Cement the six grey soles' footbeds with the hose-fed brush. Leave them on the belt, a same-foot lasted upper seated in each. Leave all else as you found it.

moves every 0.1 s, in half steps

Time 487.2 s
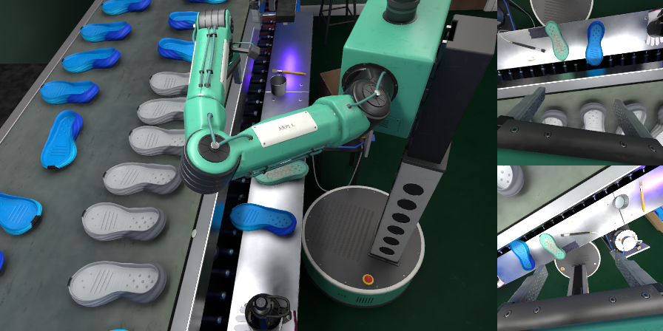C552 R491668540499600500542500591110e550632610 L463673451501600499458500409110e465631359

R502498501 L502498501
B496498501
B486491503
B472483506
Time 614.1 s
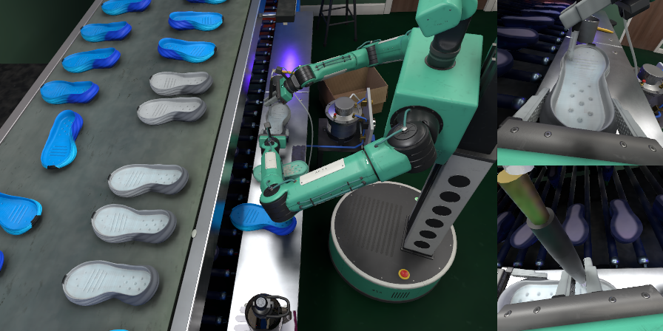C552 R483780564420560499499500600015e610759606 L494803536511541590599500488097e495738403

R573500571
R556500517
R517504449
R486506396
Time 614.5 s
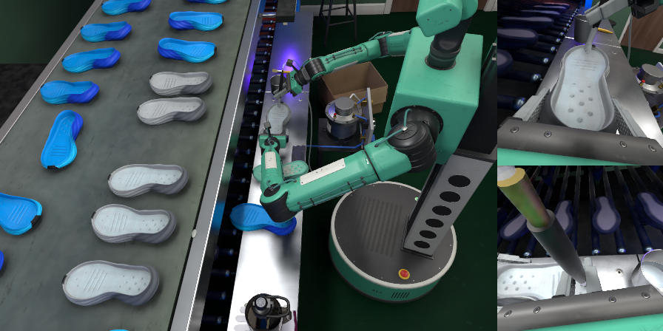C552 R494780571419559500499498600015e621756611 L494802536511541590599500488097e495739402

R472500358e418562430
R477494341e411560420
R506494337e433558416
R530496348e455554420
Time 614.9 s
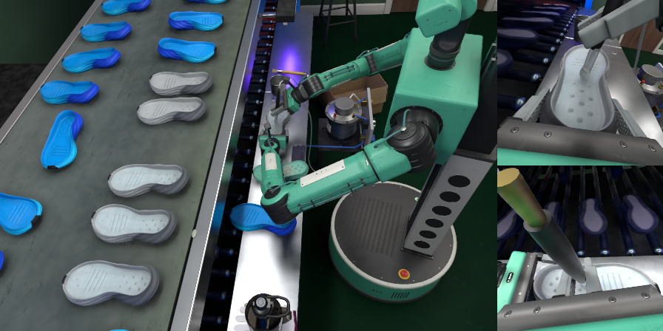C552 R490779539420560501500497600015e605769595 L494803536511540591599500488097e495740402

R511496379
R473498417
R442500472
R439502524
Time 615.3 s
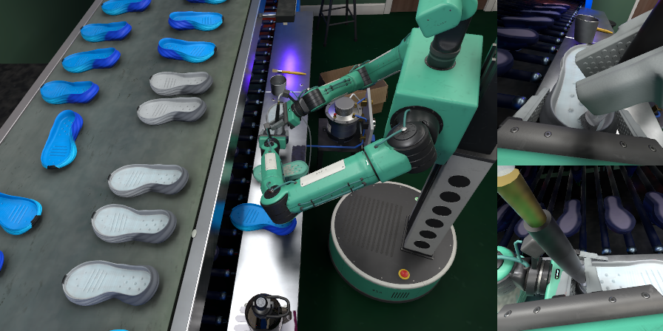C552 R488778522420560501499498600015e594774583 L494803536511541591599500488097e495739402

R475506574
R514508608e554472571
R515512638e564458587
R494512656
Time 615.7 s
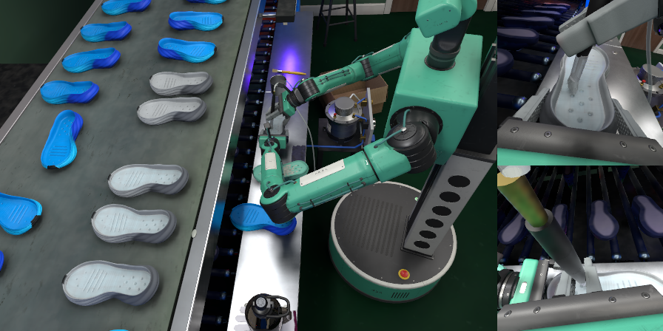C552 R484779537420560499499500600015e601768595 L494803536511541591599500488097e495739402

R501514667
R529512659 L501498498
R571504621
R597496570
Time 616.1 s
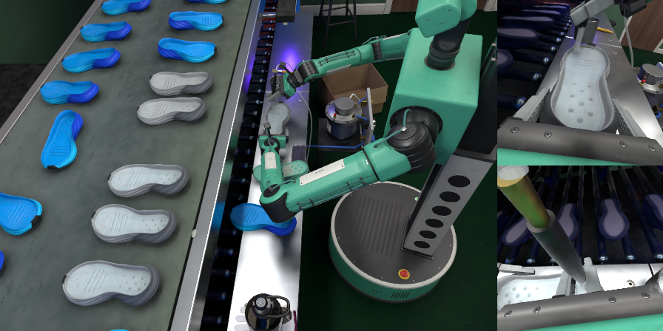C552 R488780570419559499499500600015e617757610 L494803536511541590599500488097e495738403

R590500503e572478524
R561506444
R511506392
R469500359
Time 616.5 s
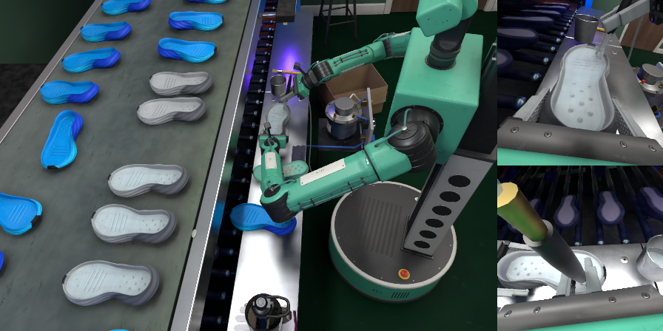C552 R500781563420560501499498600015e624759609 L494803536511541590599500488097e495739402

R447494343e384572411
R447494343e386560405
R475494354e414550410
R500496375e444542422
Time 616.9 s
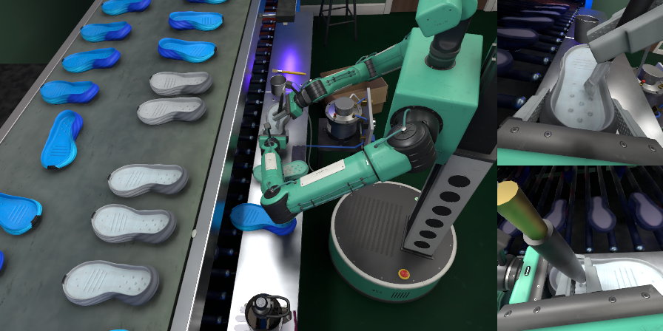C552 R491779536420560501499497600015e603772591 L494803536511541591599500488097e495739402

R488498422
R463500473
R461504540
R483508595
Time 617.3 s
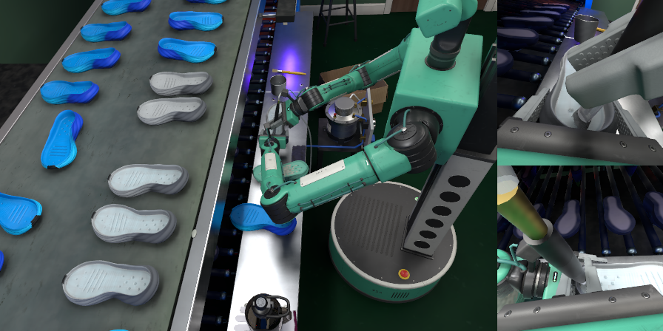C552 R486778525420561500499499600015e596774585 L494803536511541591599500488097e495739402

R514510640e571458589
R540512657e593446601
R546512665
R540502659
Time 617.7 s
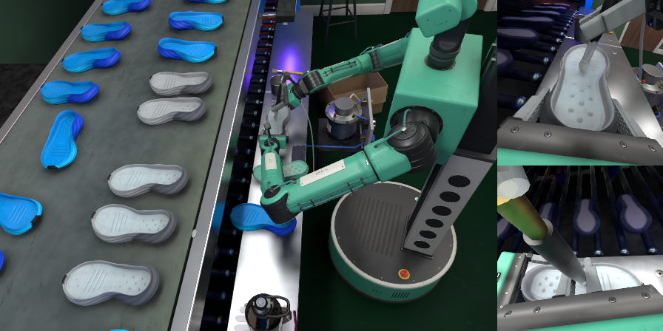C552 R491780554420560499499500600015e613764603 L494803536511541591599500488097e495739402

R524452622
R511402573
R502416530
R501464509
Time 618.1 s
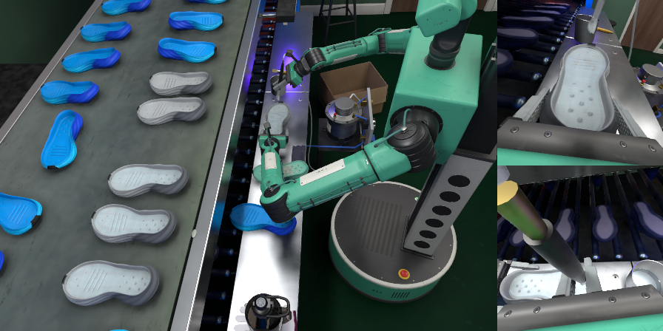C552 R494768572420560500499499600015e620751614 L494803536511541590599500488097e495739402

hold
hold
hold
R508528488
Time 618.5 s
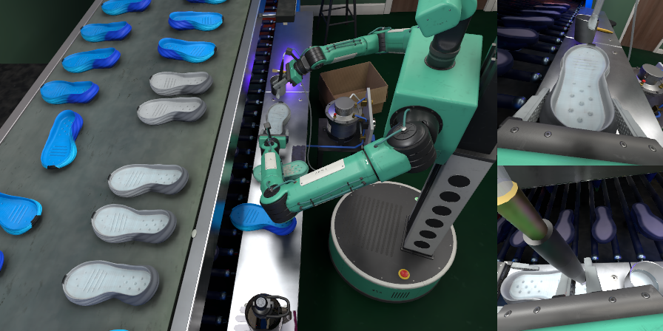C552 R494767572420560500499498600015e620751614 L494803536511541590599500488097e495739402

R513558479e513522487
R514570477
R508556477
R493534445
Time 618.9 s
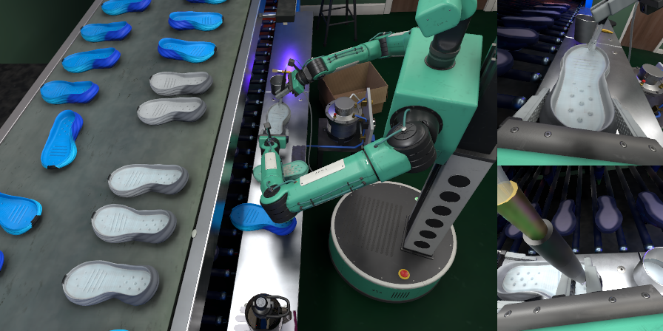C552 R496779568420560500499499600015e622757611 L494803536511541590599500488097e495739402

R482510422
R496500475
R516500547
R518490559
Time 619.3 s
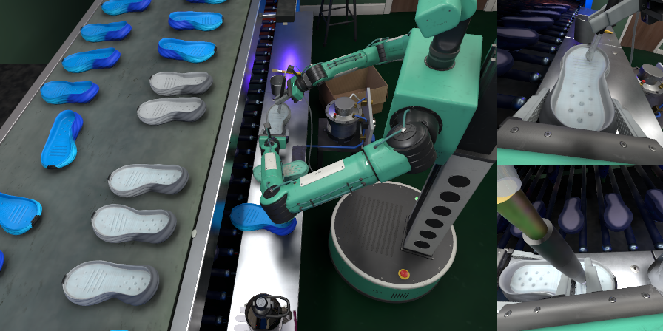C552 R495781564420560500499499600015e621759609 L494803536511541591599500488097e495739403

R508474522
R499452504
R498438512
R499442523e490464522
